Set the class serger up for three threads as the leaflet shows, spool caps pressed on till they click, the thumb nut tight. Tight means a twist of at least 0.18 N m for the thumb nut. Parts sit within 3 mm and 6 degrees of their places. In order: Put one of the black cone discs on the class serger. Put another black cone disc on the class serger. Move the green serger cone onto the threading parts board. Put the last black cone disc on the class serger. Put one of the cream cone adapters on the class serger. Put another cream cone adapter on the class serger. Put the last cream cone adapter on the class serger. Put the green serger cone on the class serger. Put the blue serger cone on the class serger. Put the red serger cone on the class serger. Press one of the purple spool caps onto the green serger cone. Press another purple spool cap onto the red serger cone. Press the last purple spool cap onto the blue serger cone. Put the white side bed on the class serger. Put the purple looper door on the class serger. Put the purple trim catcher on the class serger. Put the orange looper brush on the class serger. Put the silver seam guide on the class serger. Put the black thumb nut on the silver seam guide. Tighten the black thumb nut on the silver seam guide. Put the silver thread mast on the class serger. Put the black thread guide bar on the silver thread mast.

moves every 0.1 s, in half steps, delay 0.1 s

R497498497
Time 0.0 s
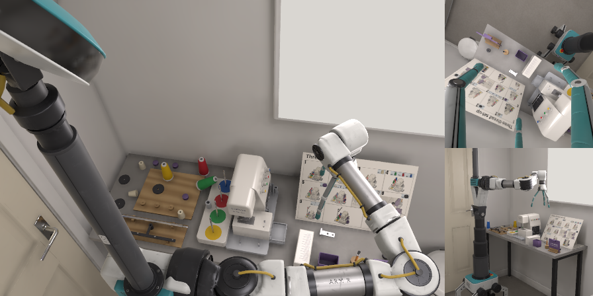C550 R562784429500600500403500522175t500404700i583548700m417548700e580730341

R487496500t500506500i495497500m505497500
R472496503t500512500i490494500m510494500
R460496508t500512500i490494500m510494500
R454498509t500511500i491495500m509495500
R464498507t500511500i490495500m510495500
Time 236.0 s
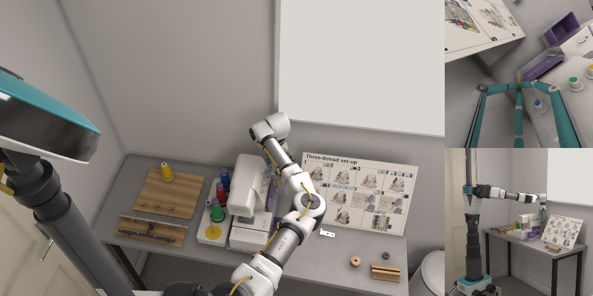C550 R521843496500600498401500483004t500493699i508505699m492504699e534766406

hold
R497498497501500498500
hold
hold
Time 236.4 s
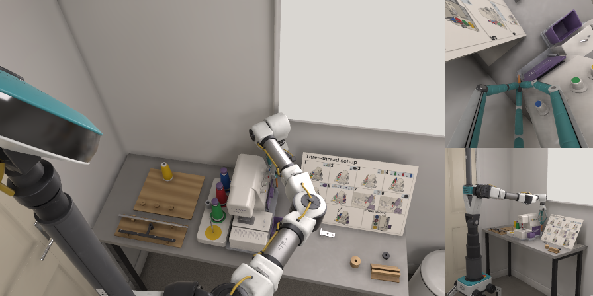C550 R521843497500600499401500483004t500493699i508505699m492504699e534767406

hold
Rt500505499i492494497m509496497
R500496497
R499496494
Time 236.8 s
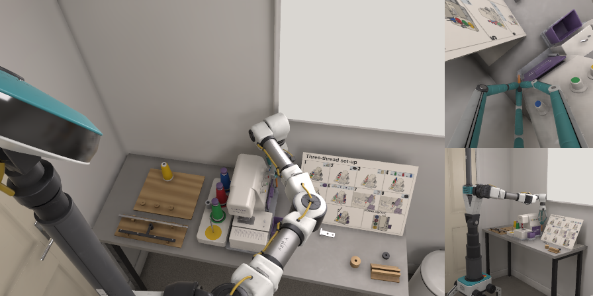C550 R521843497500600499401500483004t500493699i508504699m493504699e534767405

hold
hold
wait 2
R498500499502500501500
R497504497503500503500
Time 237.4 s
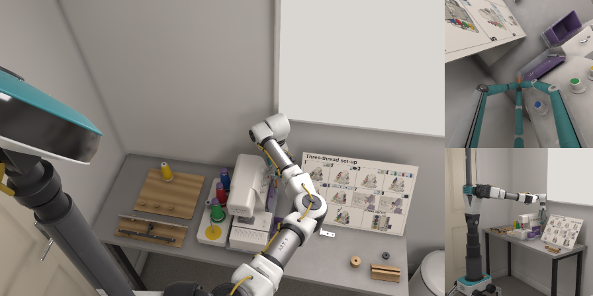C550 R521843496500600499401500483004t500493700i508504699m493504699e535767405

R497508497505500504500
R497510497
R496510499503500503500
R496512499t500506498i491496497m508496497
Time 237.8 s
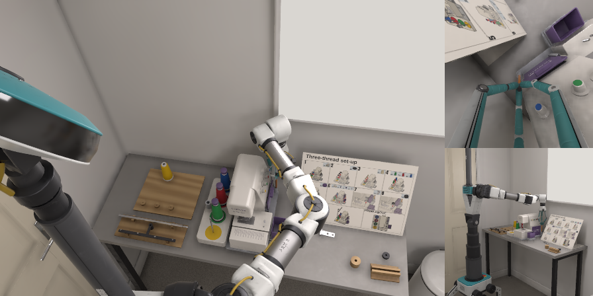C550 R521845496499600501401499483004t500493700i509504699m493504699e536768404

R497512497
R497512497
R497510497
R497506497
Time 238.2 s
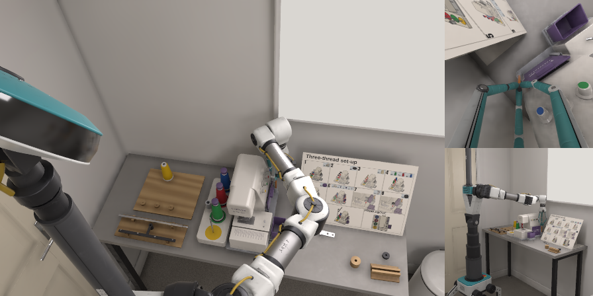C550 R521847497498600501401498483004t500493699i508505699m493504699e536769404

hold
hold
hold
R497510497
R497524497
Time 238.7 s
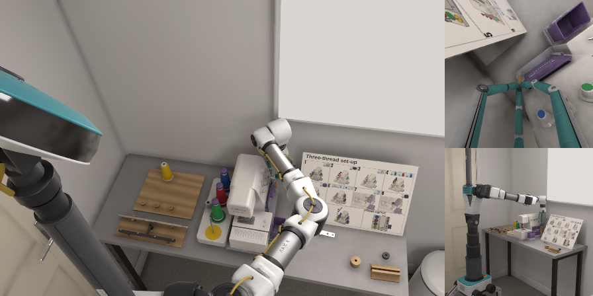C550 R521848497498600502401498483004t500493699i508505699m493504699e536769404

R497530497
R500526497
R500516497
hold
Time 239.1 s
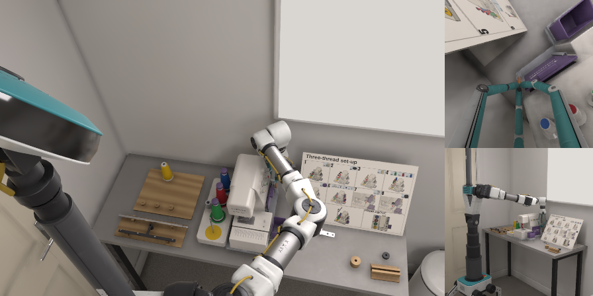C550 R521853497498600501401498483004t500493699i508505699m493504699e535771404

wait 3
Rt500503499i496497499m504498499
R497496497t500500501i500500501m500500501
Rt500499500i501500500m499500500
Rt500498499i501501499m499501499
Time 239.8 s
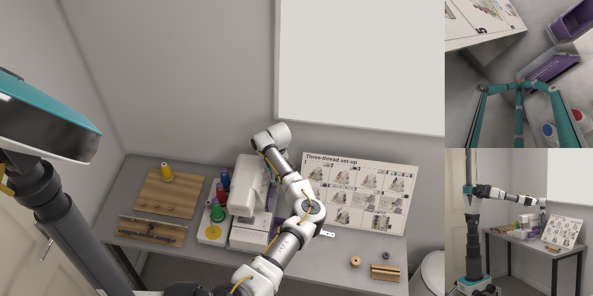C550 R521854497498600502401498483006t500492700i509505700m492505700e535772404

Rt500498499i502501499m498501499
Rt500497500i502502500m498501500
Rt500493500i504503500m496502500
Ri503502500
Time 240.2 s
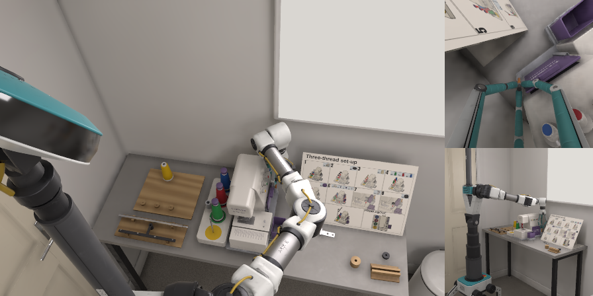C550 R521854497498600502401498483011t500489699i511507699m490506699e535772404

hold
hold
hold
hold
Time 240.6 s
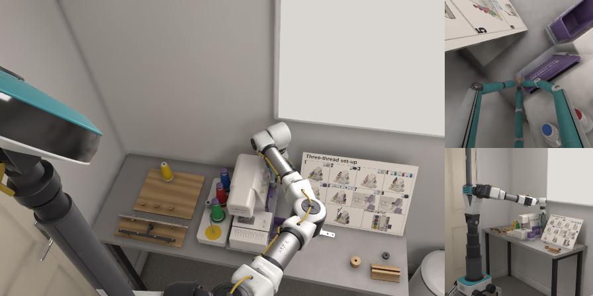C550 R521854497498600502401498483019t500484699i514508699m487508699e535772404

hold
hold
hold
hold
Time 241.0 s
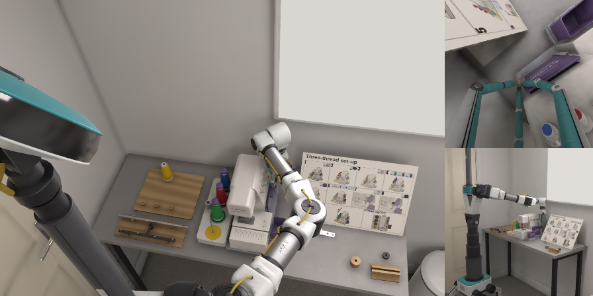C550 R521854497498600502401498483019t500484699i514508699m487508699e535772404

R498474496
R501450496e508474499
R510414488
R524396470
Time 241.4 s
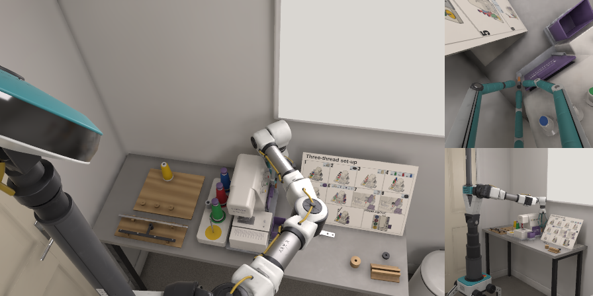C550 R521850496498600502401498483019t500484699i514508699m487508699e535770404

R540396445
R554414418
R567454395496492502500
R574494383492484504500
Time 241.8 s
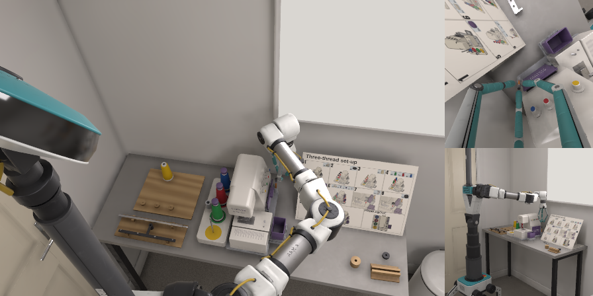C550 R528834488498600502401499483019t500484699i514508699m487508699e545764397

R581534381488472506500
R584554387485464509500e555504423
R590570395481458510500
R591578404480454512500
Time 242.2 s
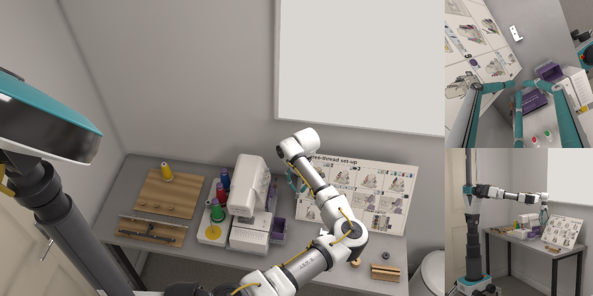C550 R542839468495600496405494468019t500484699i514508699m487508699e558764381

R593590411481454513500
R588596420483454515500
R577602434486460514500
R559604450488466511500
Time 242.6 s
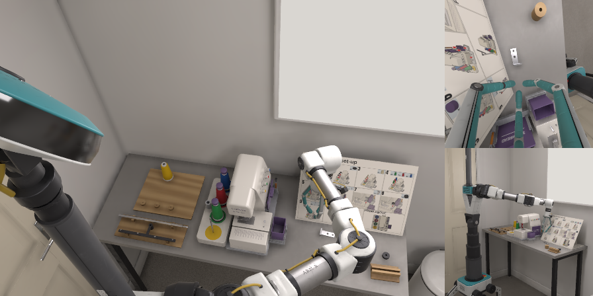C550 R557855453490598483418482446019t500484699i514508699m487508699e562766374

R535590469492478507500
R518570484
R505540494
R501518496500498500500
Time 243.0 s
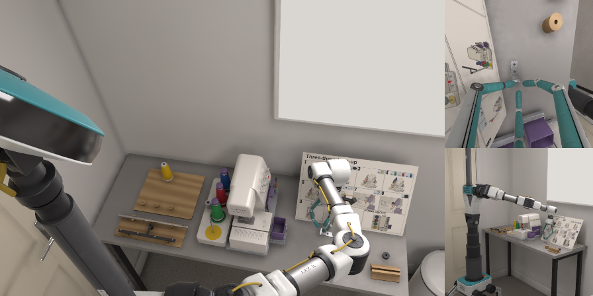C550 R563869448488597477426476437019t500484699i514508699m487508699e560772376

hold
R497498497
hold
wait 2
R497508497501498498500
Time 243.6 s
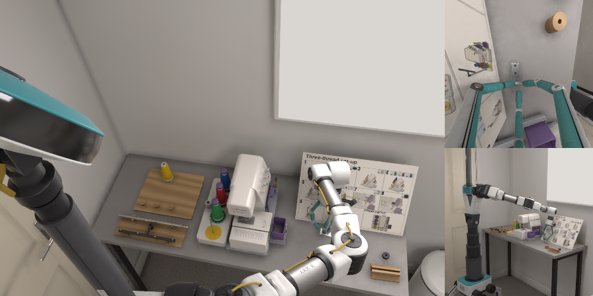C550 R563871448488597477426476437019t500484699i514508699m487508699e559773376

R495520496
R495528496e490510512
R497528497
R497518497
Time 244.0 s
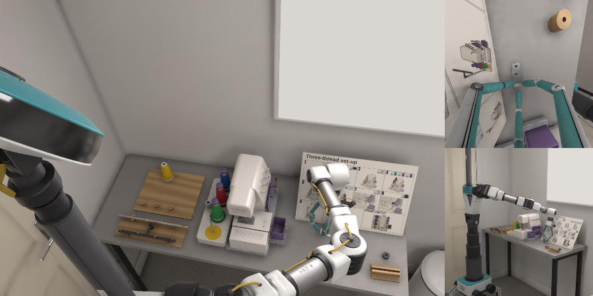C550 R563875448489597477427476436019t500484699i514508699m487508699e558774377

hold
hold
hold
Rt500504500i496497500m504498500
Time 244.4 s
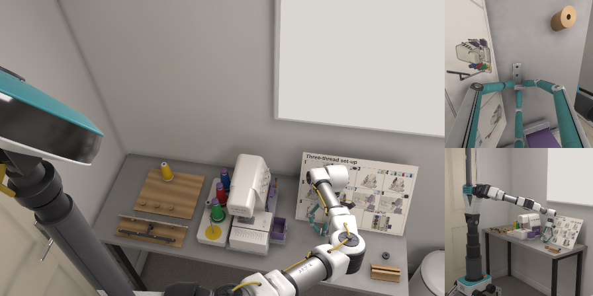C550 R563876448489597477427476436019t500484699i514508699m487508699e558775377

hold
Ri496497500
Rt500504500i496498500m504498500
Ri495498500
Rt500500501i495498500m499500500
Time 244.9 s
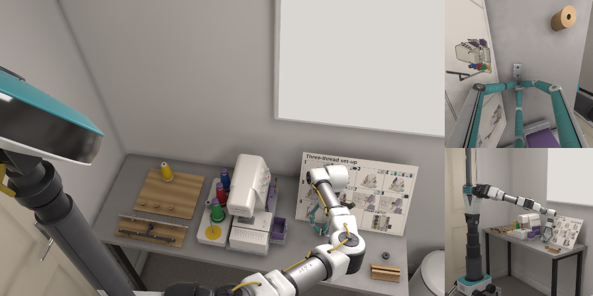C550 R563876448489597477427476436009t500489699i509505700m490506700e558775377

Rt500498500i494497499
Ri494497499
Rt500505499i494497498m507496498
Rt500510497i491495495m513493495
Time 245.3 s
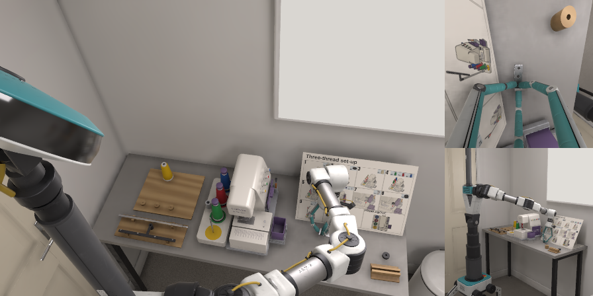C550 R563876448489597477427476436007t500488699i505502700m488506700e558775377

Rt500510497i489495495m515492495
Rt500506498i492497496m512494496
hold
hold
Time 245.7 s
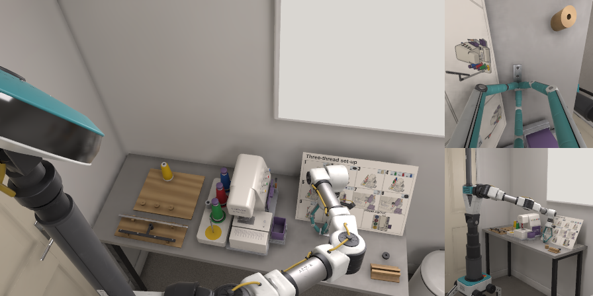C550 R563877448489597477427476436003t500492698i505501699m490505700e558775377

R494478498501504498500
R488456498501510498500
R470428502501524496500
R449410502502540494500
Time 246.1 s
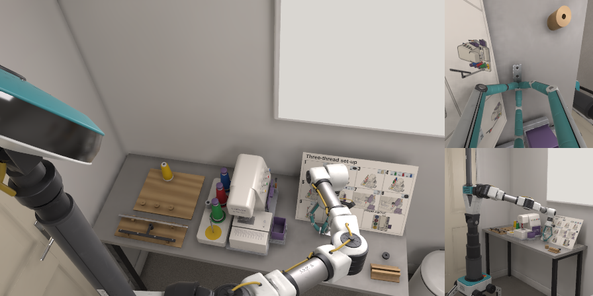C550 R562873448489597478425477438003t500493698i505501699m490505700e559774376

R432398504503556493500
R421396505505568494500
R418402509505574494500
R416410512504576495500i491496496e515472481
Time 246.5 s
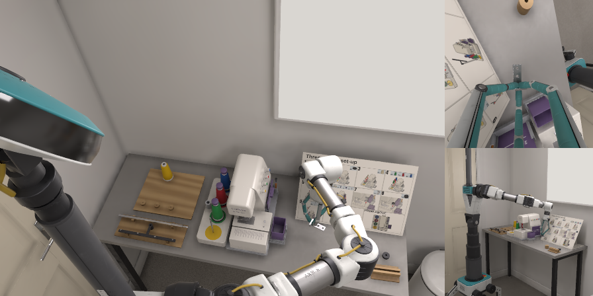C550 R552857449487598485408482465003t500493698i505501699m490505700e563768370

R413420512501576498500i491497497m511494496e511472486
R409426514500576500500
R403436512502578501500
R396448511500578503500
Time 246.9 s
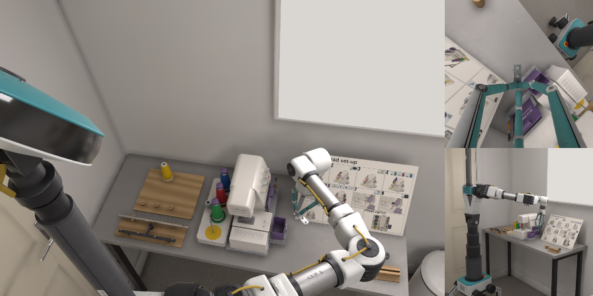C550 R537844452484598493401484506003t500492698i505501699m490505700e566763367

R386462508501578506500
R380476505501574506500
R383502501499566507500
R399522498499556507500
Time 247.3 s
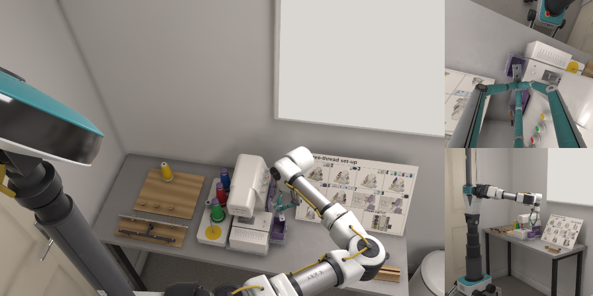C550 R519839455481598501414482547003t500492698i505501699m490505700e566763367

R431538496499542504500
R460542496499528504500
R483532496
hold
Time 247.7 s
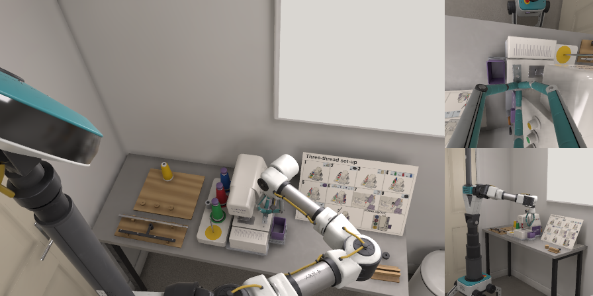C550 R508845455479598505427481566003t500492698i505501699m490505700e564767369

R497504497
hold
hold
hold
R498500499497502495500
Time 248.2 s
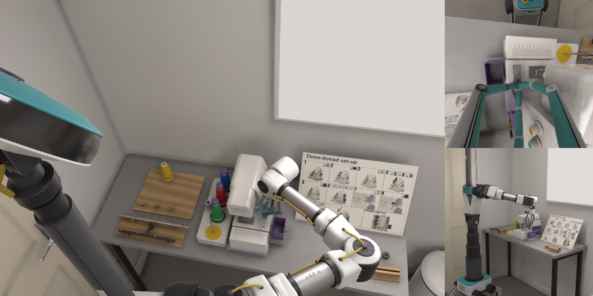C550 R507846455478597505428480567003t500492698i505501699m490505700e564768369

R496502502490504487500
R495506503488506483500
R493510502
R498512499495502493500
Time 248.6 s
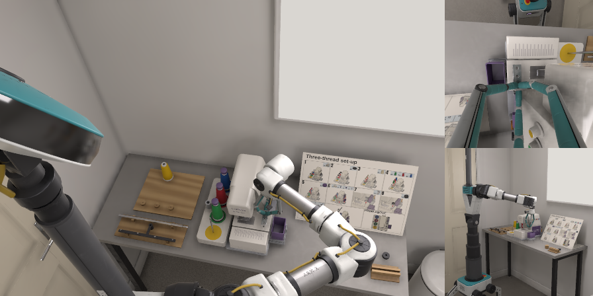C550 R507848455484599501429488569003t500493698i505501699m490505700e562768372

R498512496
R500512497
R497514497e500498500
R497514497
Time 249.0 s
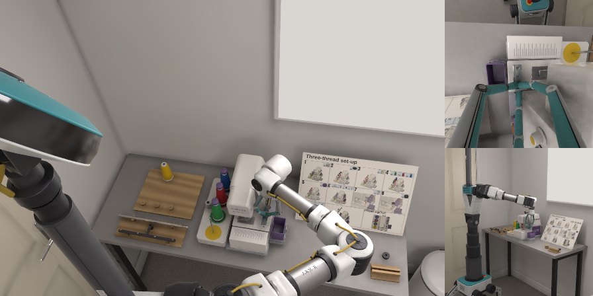C550 R507850455486599500429490570003t500493698i505501699m490505700e561769374

R498496499i491496496m512493495
Rt500505498m514493494
hold
Ri491496496
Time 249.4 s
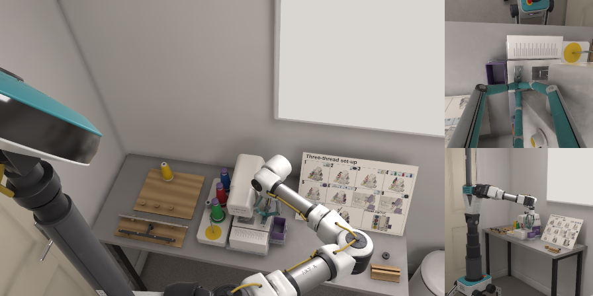C550 R507850455486599500429490570002t500494698i504502699m490505700e561769374

hold
hold
Rt500504499i492496497m512494496
R497500497
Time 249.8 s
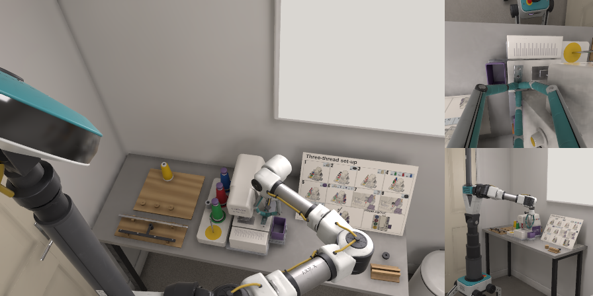C550 R508850455486599500429490570002t500494698i504501699m490505700e561768374

R497506497
R498510496
Rm512494495
Rt500505498i490496496m514493494
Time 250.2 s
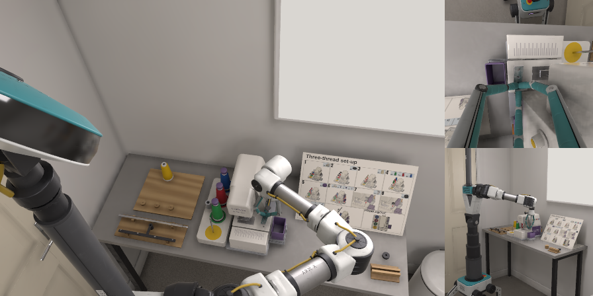C550 R507851455486599500429490570003t500494698i505502699m489506701e561769374

Rt500506498i489495495m516492493
Rt500507498i488494495m517491493
hold
R497502497
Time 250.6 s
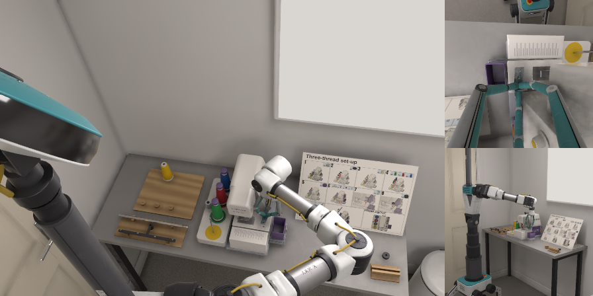C550 R508851455486599500429490570002t500494697i504502699m489506701e561769374

R498498499
hold
hold
hold
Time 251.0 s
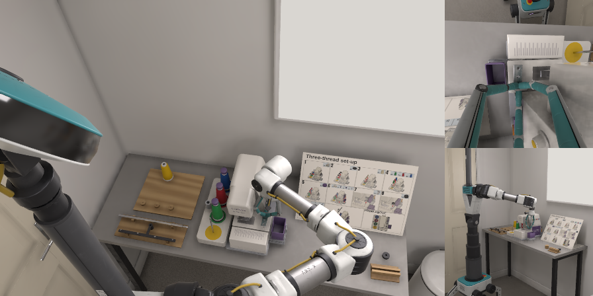C550 R508851455486599500429490570002t500494698i504502699m490505700e561769374

hold
hold
R497498497t500503499i494497497m511494496
R497500497t500496501i502502500m503499498
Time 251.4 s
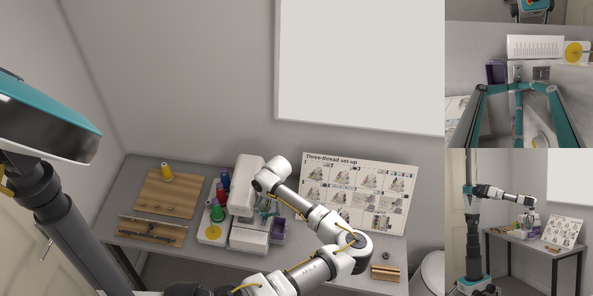C550 R508851455486599500429490570002t500494698i504501699m490505700e561769374

Rt500492501i508506501m498501499
Rt500493501m498502499
R497498497t500495501i506506501m498501500
Rt500499500i505505500
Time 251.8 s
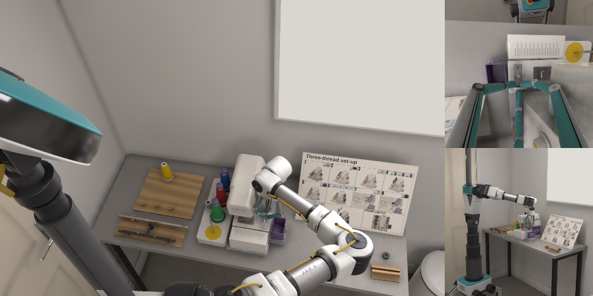C550 R508852455486599500429490570013t500486699i510505699m488507699e561769374

Ri504504500
Rt500501500
Ri504504501
hold
hold
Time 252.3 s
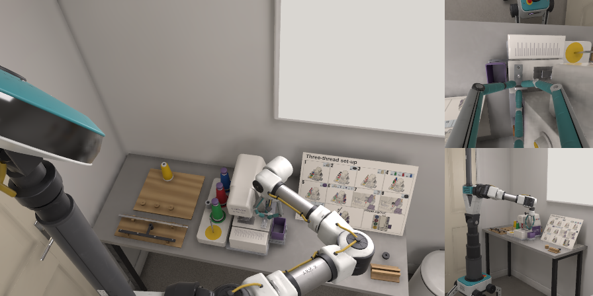C550 R508852455485599500429489570015t500486699i512506699m488507699e561769374

R494480498t500496500i507506501m497502500
R498468496t500491500i513509501m492505500
R516468487t500491500i515511500m492505500
R540480476t500494500i513509500
R576496461i508506499
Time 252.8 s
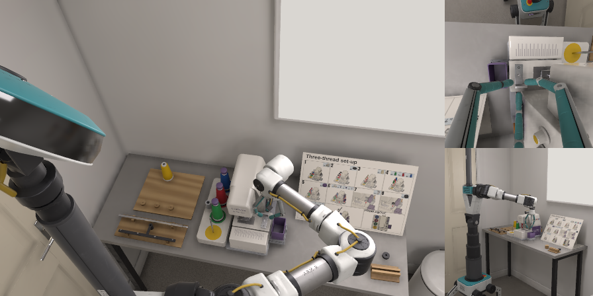C550 R509849454485599500429489570033t500478700i522513700m481511699e562768373

R607508448i497498500
R627516438i493495500
R639520433i493495500
R644518434504500498500
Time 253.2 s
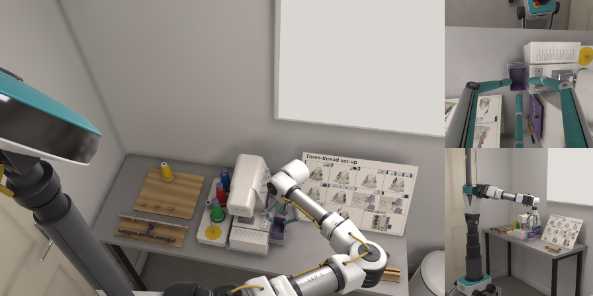C550 R524850447486599500429490570039t500476700i525515700m479512699e568765362

R645518435507500495500
R646514441509500492500
R648512448510498490500
R652512456510498490500
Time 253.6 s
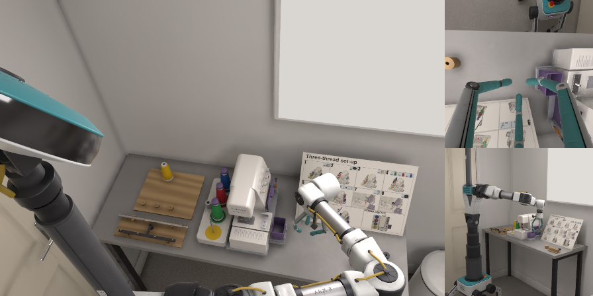C550 R548853437487599503429489569036t500476700i521513699m479512699e573760346

R652514461513498490500
R652520461513500490500
R652524461514500489500
R651528460514500489500
